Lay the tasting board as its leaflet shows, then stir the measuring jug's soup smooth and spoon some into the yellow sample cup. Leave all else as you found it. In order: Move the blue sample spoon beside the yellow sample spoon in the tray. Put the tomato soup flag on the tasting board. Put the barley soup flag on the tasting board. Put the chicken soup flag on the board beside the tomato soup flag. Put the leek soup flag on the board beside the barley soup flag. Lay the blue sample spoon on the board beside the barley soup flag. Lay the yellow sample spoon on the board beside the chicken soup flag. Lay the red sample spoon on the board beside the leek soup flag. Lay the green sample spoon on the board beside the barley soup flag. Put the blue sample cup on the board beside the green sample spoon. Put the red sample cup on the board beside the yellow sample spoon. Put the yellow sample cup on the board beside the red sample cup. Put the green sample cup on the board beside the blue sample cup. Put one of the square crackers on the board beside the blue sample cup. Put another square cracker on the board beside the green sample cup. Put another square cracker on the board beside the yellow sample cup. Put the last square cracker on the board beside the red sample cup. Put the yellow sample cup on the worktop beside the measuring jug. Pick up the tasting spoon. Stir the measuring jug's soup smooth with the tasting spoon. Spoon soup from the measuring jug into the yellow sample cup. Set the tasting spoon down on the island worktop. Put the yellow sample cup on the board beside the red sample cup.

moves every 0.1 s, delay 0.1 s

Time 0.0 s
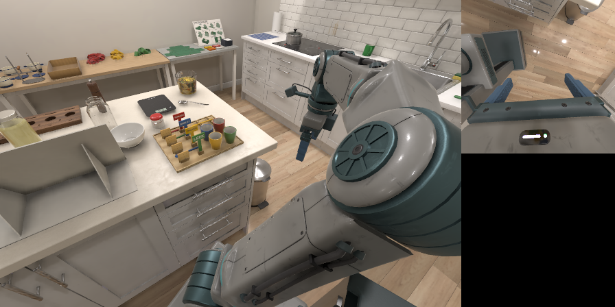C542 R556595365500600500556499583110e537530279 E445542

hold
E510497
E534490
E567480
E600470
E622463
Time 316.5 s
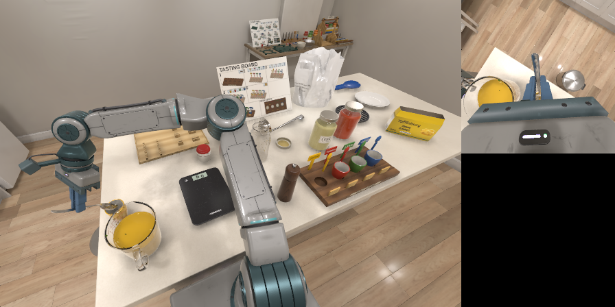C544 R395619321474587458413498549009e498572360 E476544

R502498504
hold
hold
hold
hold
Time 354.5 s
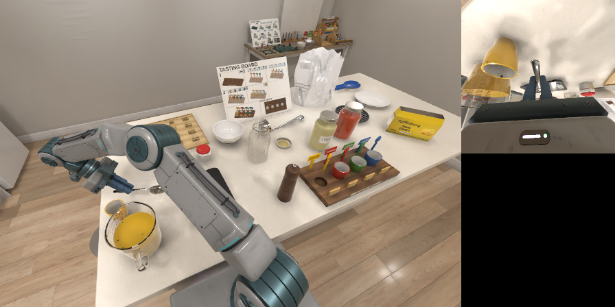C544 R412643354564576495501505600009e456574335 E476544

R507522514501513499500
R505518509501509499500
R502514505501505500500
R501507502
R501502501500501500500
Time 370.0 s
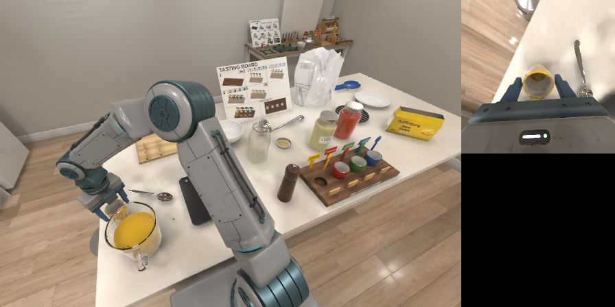C544 R403648336501600500549500587064e478545327 E476544

R500500500500500500490
R500499500500500500490
R500495500500500500490
R501489500
R503484501
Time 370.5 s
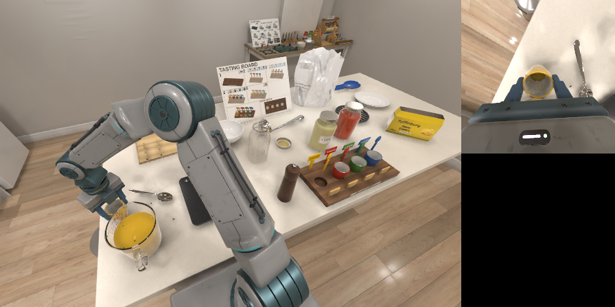C544 R403648336501600500549500587058e478545326 E476544

R505481503
R513481508
R522481513500501500500
R534483518500502500500e530486498
R543486522500503500500
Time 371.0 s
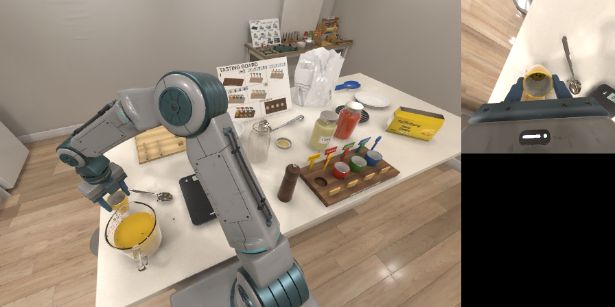C544 R409638339501600500549500587058e485539324 E476544

R549489524499505500500
R552490524499506500500
R553491523500506500500
R554492522500506500500
R554493520500506500500
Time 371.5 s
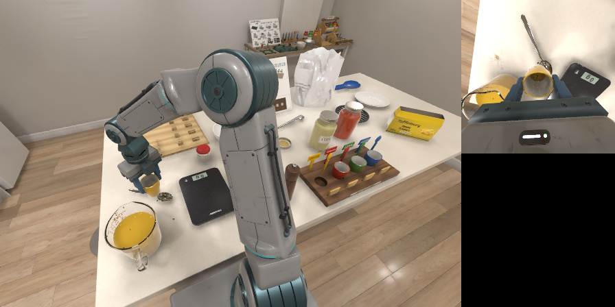C544 R435632352500600500557500582058e504530319 E476544

R555493519500507500500
R556494518500507499500
R556494517500506499500
R556495516500506500500
R557495514500506500500
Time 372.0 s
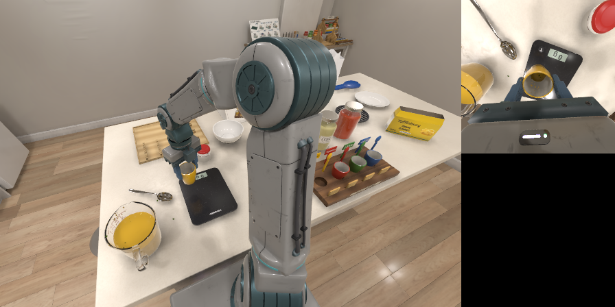C544 R465629363500600500566500575058e516524308 E476544

R557495513500506500500
R557496512500506499500
R557496511500506499500
R558496510500506500500
R558497509500506500500
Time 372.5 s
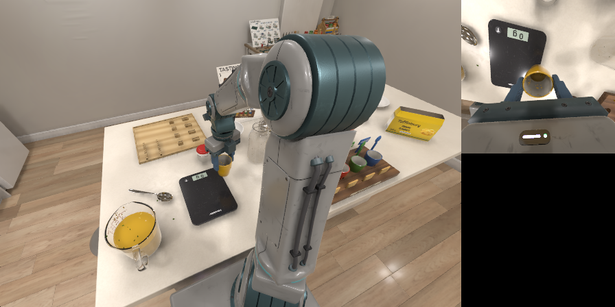C544 R496627370500600500575500567058e522522300 E476544

R558498507500506499500
R558499506500506499500e514500500
R558499505500507500500
R559500504500507500500
R558501502500506499500
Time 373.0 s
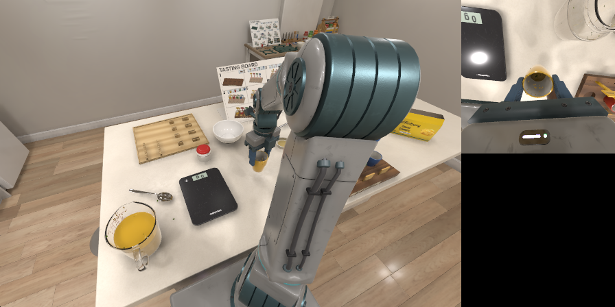C544 R527626375499600500582501557058e528522299 E476544

R558502501500506499500
R559503499500506500500
R559505498500506500500
R557507497500506499500
R554511496500506499500
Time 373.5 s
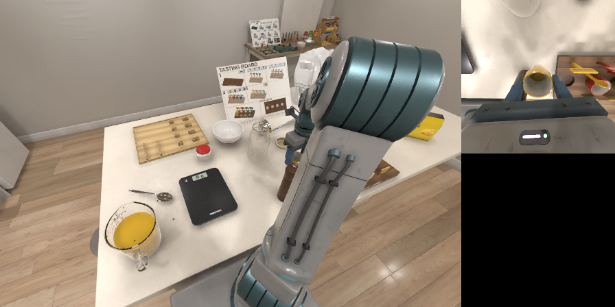C544 R559627375499600500588501547058e538524303 E476544

R551515495501505499500
R542518494e525510507
R532519495500502500500
R520517496
R511514498
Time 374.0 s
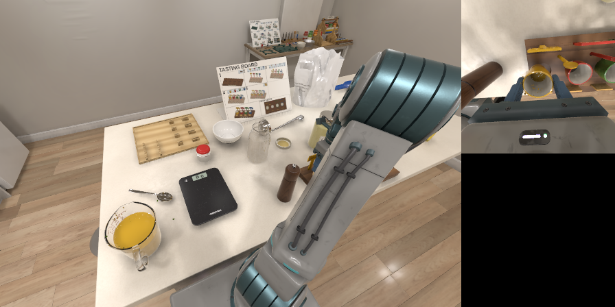C544 R584636373499600500591500541058e550529307 E476544

R504507499
R501502500
hold
hold
hold
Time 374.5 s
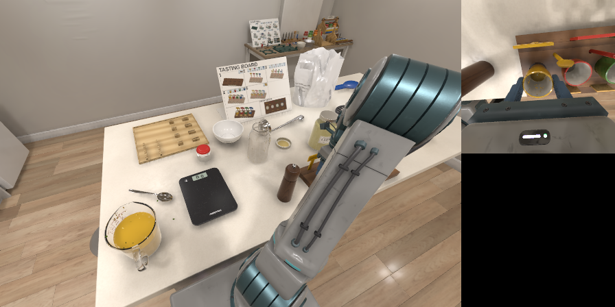C544 R587640372500600500591500540058e553531309 E476544

hold
hold
hold
R500499500
hold
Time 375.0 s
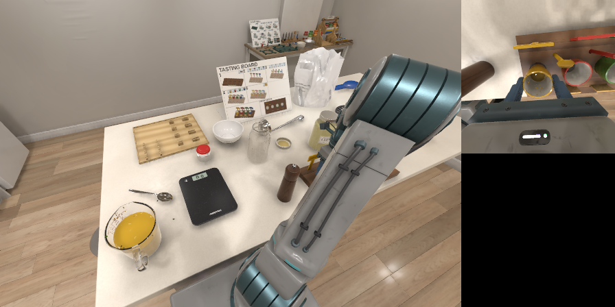C544 R587640372500600500591500540058e553531309 E476544

hold
hold
hold
hold
hold
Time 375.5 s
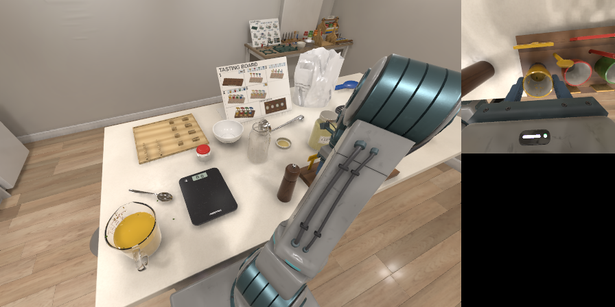C544 R587639373500600500591500540058e553531309 E476544

hold
hold
hold
hold
hold
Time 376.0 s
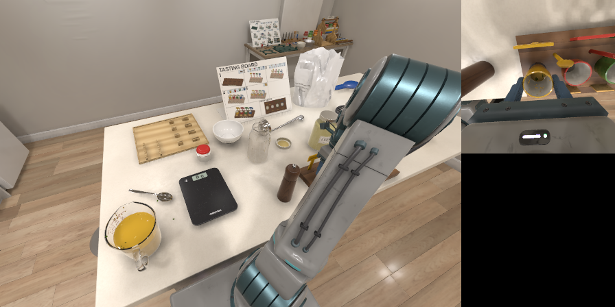C544 R587639373500600500591500540058e553531309 E476544

hold
hold
R499500500500500499500
R499502499
R500503499499500499500
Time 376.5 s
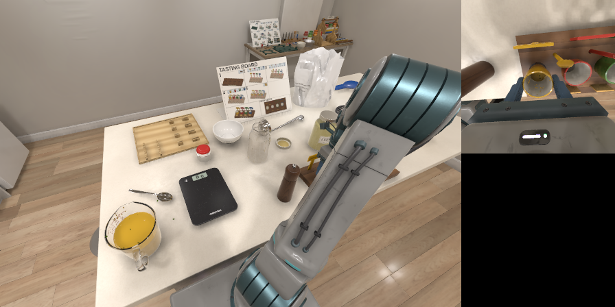C544 R587639372500600500591500540058e553531309 E476544

R500504500
R500504501
R500504500
R500504499
R500505500
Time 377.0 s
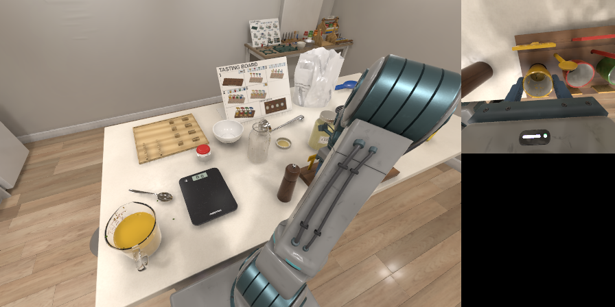C544 R587642372501600499591499540058e553531310 E476544

R500505500
R500505500
R500504500
R500504500
R500505500
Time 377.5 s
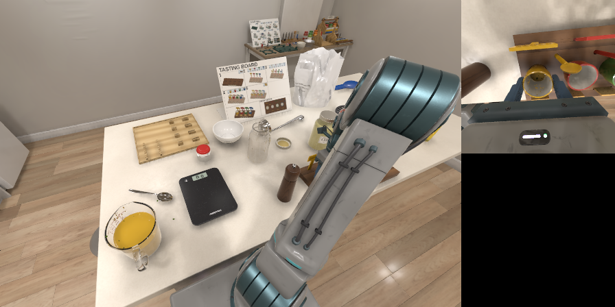C544 R587644372501600499591499540058e554532311 E476544

R500505499
R500504499
R500504500
R500503500
hold
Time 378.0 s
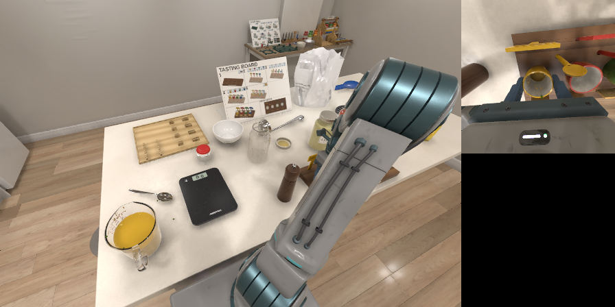C544 R587647372501600499591499540058e555533312 E476544

R500500500
hold
hold
hold
hold
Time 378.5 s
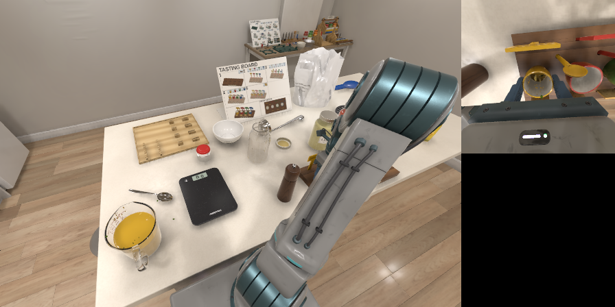C544 R587647372501600499591499540058e555533312 E476544

hold
hold
hold
hold
hold
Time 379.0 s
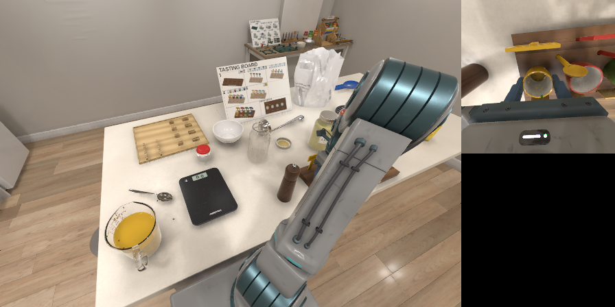C544 R587647372501600499591499540058e555533312 E476544

R500500500500500500511
hold
hold
hold
R500497500
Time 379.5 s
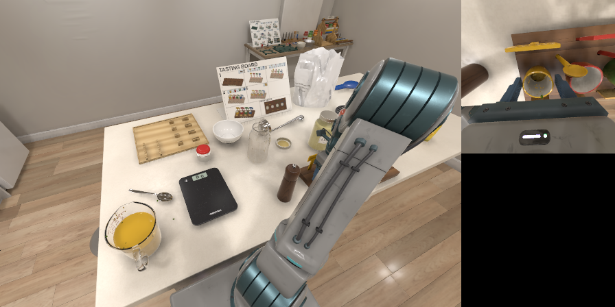C544 R587647372501600499591499540069e555533312 E476544

R500491500
R500484500
R499479500
R499474499
R498468497
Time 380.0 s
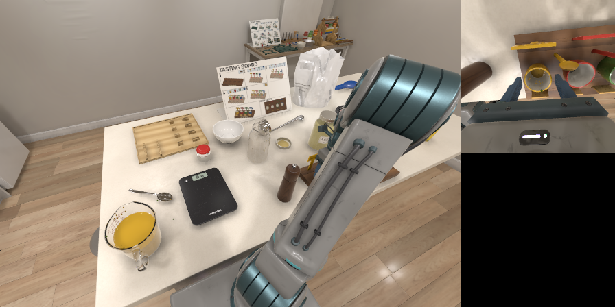C544 R587641372501600499591499540069e553531310 E476544

R496461495
R494454492
R493451491
R493451490
R494457492500500501500
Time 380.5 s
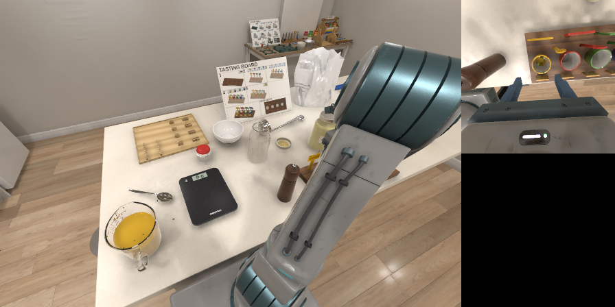C544 R585619369501600499592499540069e543525300 E476544

R495466494
R497479497
R499492499
hold
hold
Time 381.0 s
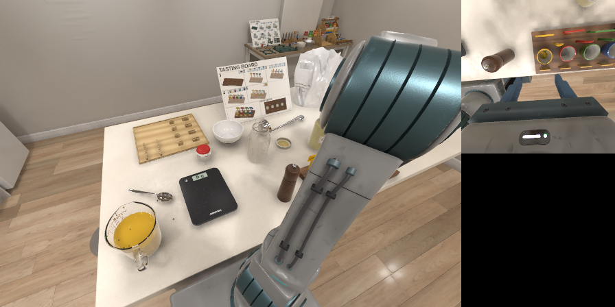C544 R583603366501600499592500540069e537522295 E476544

hold
hold
hold
hold
hold
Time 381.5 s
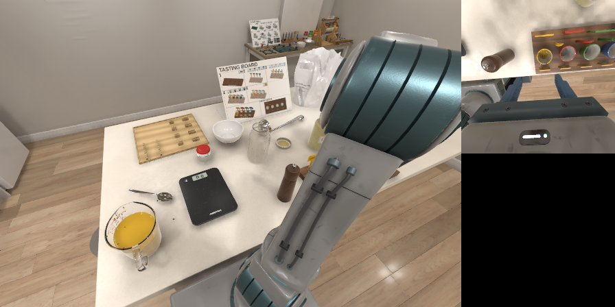C544 R583604366501600499592500540069e537522295 E476544

hold
hold
hold
hold
hold
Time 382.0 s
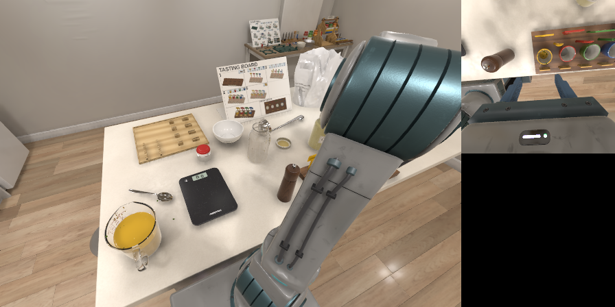C544 R583604366501600499592500540069e537522295 E476544

hold
hold
hold
hold
hold
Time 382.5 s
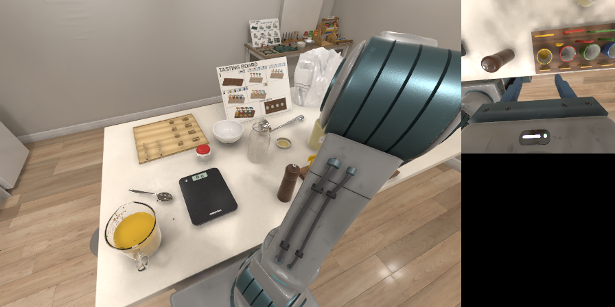C544 R583604366501600499592500540069e537522295 E476544

hold
hold
hold
hold
hold
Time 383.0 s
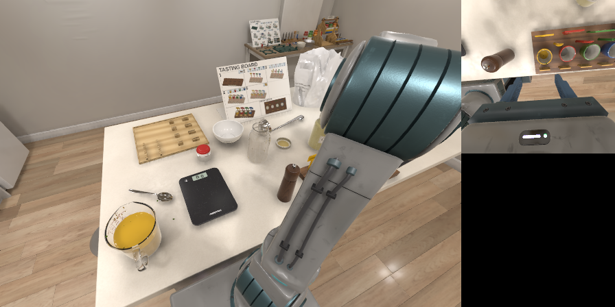C544 R583604366501600499592500540069e537522295 E476544

hold
hold
hold
hold
hold
